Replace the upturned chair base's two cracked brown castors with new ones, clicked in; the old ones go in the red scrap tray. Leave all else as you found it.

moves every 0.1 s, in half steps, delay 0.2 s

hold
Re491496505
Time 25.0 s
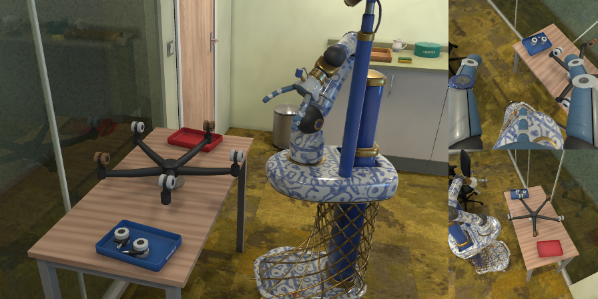C526 R550628576435568465472522594142t500418647i571541647m429541647e628592670

Re477492512
Re472490515
hold
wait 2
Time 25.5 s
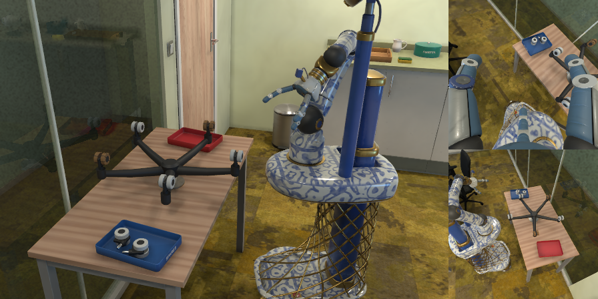C526 R550628576435568465472522594142t500418647i571541647m429541647e624590672

hold
B500501499
B503507494
B508517486
B514529477
B519539469
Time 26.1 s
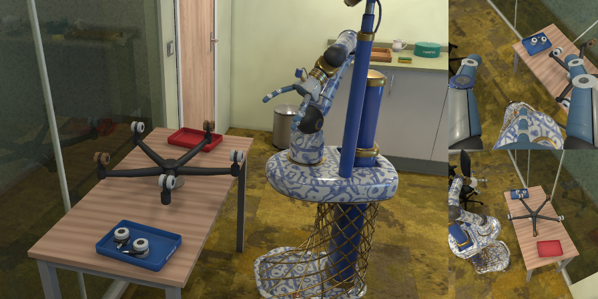C526 R550628575435567465473522594142t500418647i571541647m429541647e623590671

B523547462
B525552458
B527554456
B528555455
B526553457
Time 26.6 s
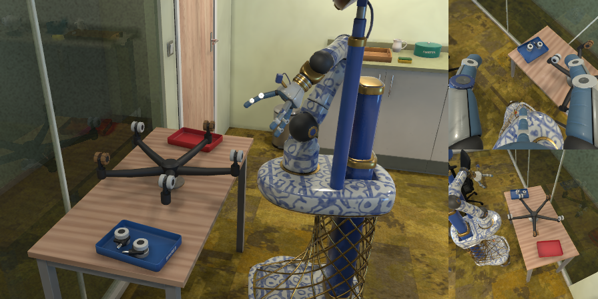C526 R528628557431568475487522597142t500418647i571541647m429541647e613590639

B523548461
B520541466
B516532473
B511522482
B505511492
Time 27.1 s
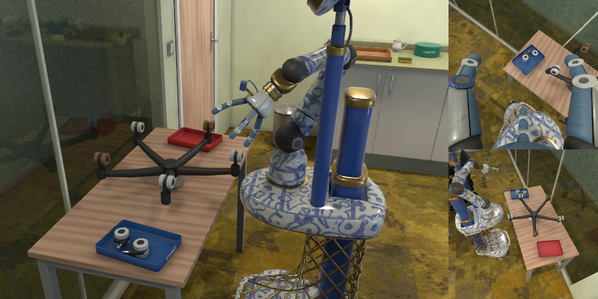C526 R504628544428568485500522598142t500418647i571541647m429541647e602590616

hold
hold
hold
hold
R486508511502500499500t500504500i497498500m503498500
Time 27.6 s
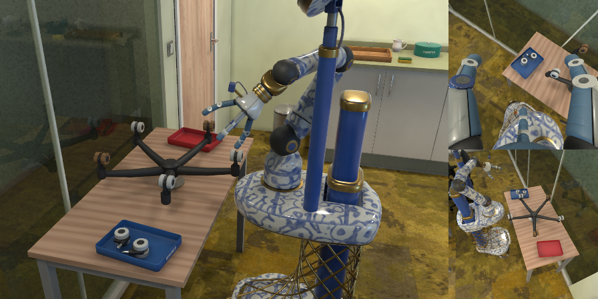C526 R498628541427568487503522597142t500418647i571541647m429541647e598590610

R469516526503498498500t500509500i492495500m508495500
R449524540507498496500t500512500i490494500m510494500
R433532552511498496500t500510500i491495500m509495500
R422538561515496493500t500507500i491495500m509495500
R415542568516494492500t500505500i491495500m509495500e444474492
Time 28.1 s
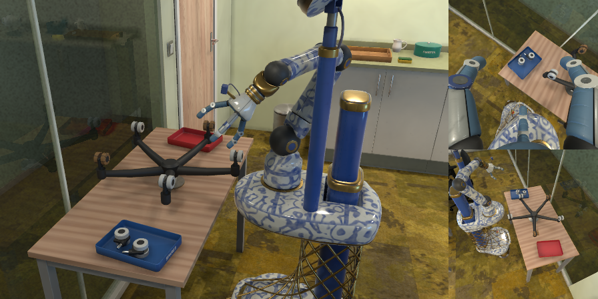C526 R489632548429570489503518598126t500429647i562535647m438535647e594588609

R411542570518494491500t500505500i491495500m509495500e434472488
R411544570522494489500t500506500i491495500m509495500e428474480
R411542570523492488500t500507500i491495500m509495500e420476476
R411542570523490488500t500508500i497498500m503498500e415478474
R409544571523492488500t500508500i496498500m504498500
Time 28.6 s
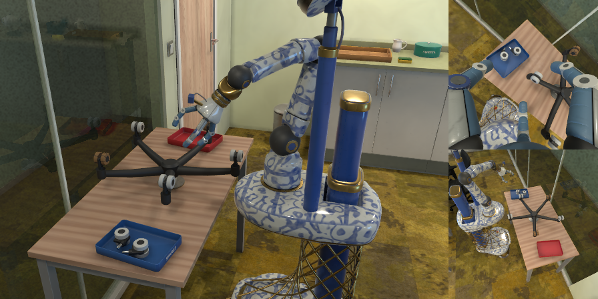C526 R468643565436577497498502600102t500437647i550529647m450529647e579582606

R409542571522492487500t500508500
R409542571521490488500t500503500i490494499m510494499
R409540571519490489500t500498500i499499500m501499500
R409540571519492489500t500502500
R408540572517492490500i503502500m497502500
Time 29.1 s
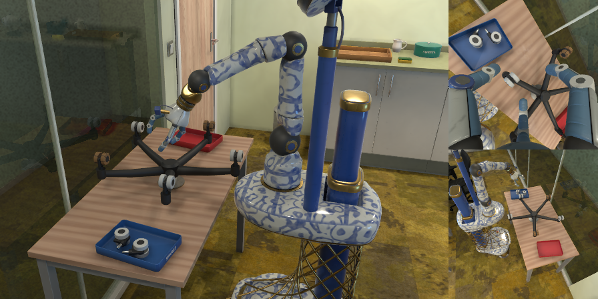C526 R444656585447584508488482598083t500449647i542524647m458524647e553578598

R409538573514494492500
R410536575510496494500
R409534573507496496500
R409532573
R408530576
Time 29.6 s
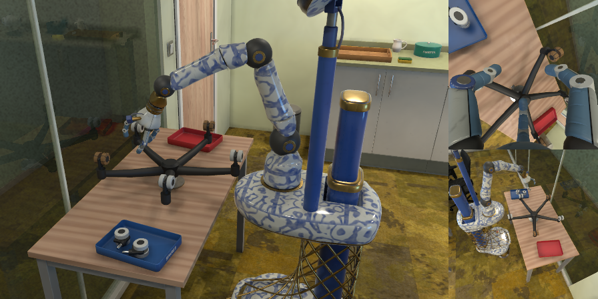C526 R420667605456588517479471593083t500450647i543525647m457525647e524584595

R408532576
R411538572
R414546566
R428556550
R443560534
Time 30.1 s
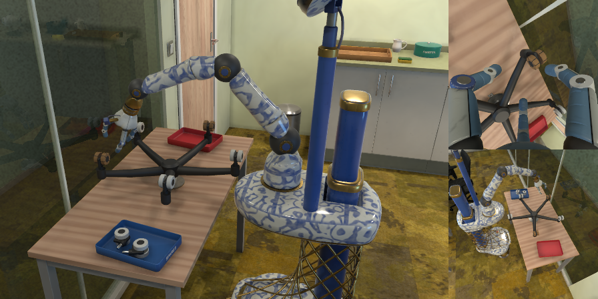C526 R395677626457589518477470593083t500451647i543525647m457525647e500599603

R463550520
R477536509
R490518503
R496504500
hold
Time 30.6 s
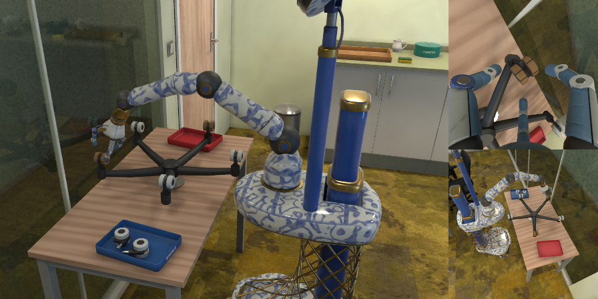C526 R382691635457588518477470593083t500451647i543525647m457525647e487614608

hold
R499514503t500503500i498499500m502499500
R497528507t500505500i496497500m504497500
R489536509
R485538509t500505500i496497500m504497500
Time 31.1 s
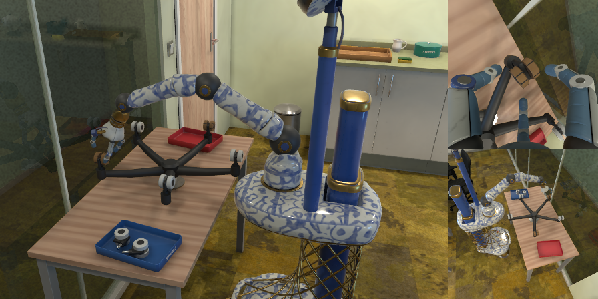C526 R381694636456588518478470593081t500452647i542524647m458524647e486615609

R485534507t500505500i495498500m505498500
R489524504t500506500i495498500m505498500
R494512501t500506500i500501500m505498500
R498504501t500506500m504497500
Rt500506500m504497500
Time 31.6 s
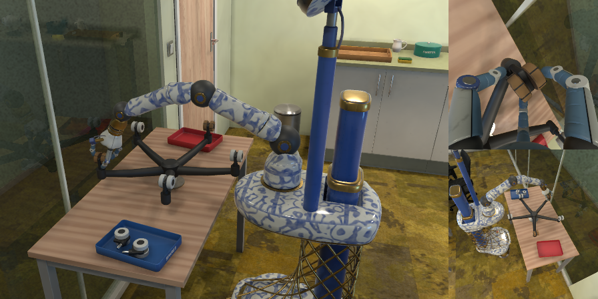C526 R378702638456588518478470593064t500461647i536521647m465520647e482623610

Rt500506500m505497500
Rt500506500i501500500m505497500
Rt500506500m505497500
Rt500501499m505497500
Rm505497500
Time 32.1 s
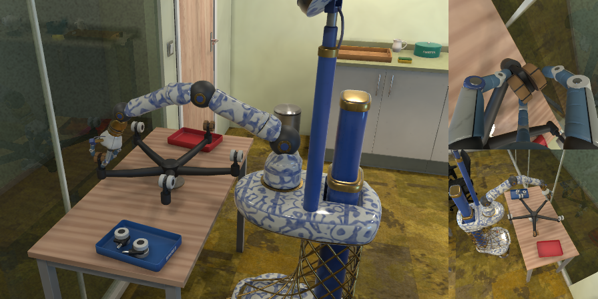C526 R378702638456588518478470593056t500469647i538522647m471517647e482623610

Rt500504499i499499500m502499500
Rt500516495i483490496m515492494
Rt500528489i469482488m528484484
Rt500533483i463479481m536479475
Ri467480482
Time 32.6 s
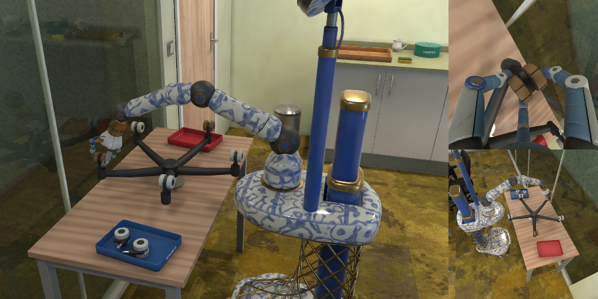C526 R378703637456588518478470593048t500471647i533519646m475515647e482623610

Ri468481483m534479476
R501492502i468481484
R501480502m534478477
R501466502
R502462499
R500460500
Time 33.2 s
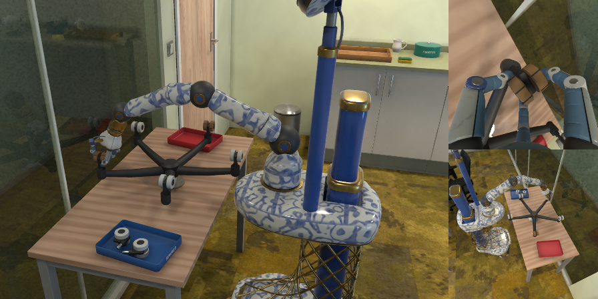C526 R378700638456588518478470593044t500473646i531519645m476515646e482622610

R502460499
R502464499
R500478500
Rt500529485m533477477
R500500500
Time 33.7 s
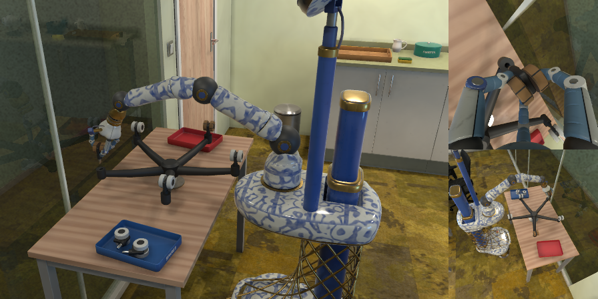C526 R378691638456588518478470593044t500473646i531519645m476515646e484619610

hold
R502500503
R507500519500502500500
R514500538
R525502564502502499500
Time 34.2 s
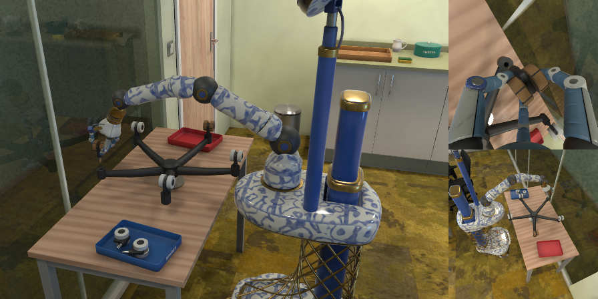C526 R378690638456588518478470593044t500473646i531519645m476515645e484619610

R533502583502502499500i468480483m533476476
R543502598501504497500
R548504607501504497500
R550506607502504499500
R555506607500504500500
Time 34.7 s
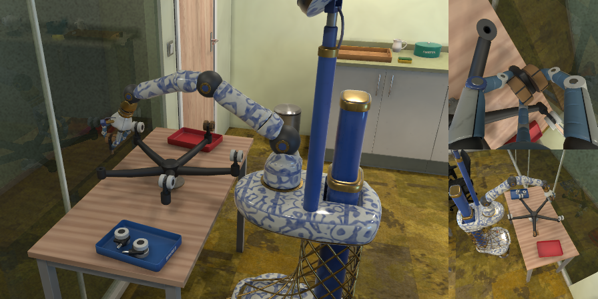C526 R388691663458589520480469593044t500473646i531519645m476514645e489616622

R557508606502504499500
R560512604502506499500
R562512600
R565512601502504499500
R568514601502506499500
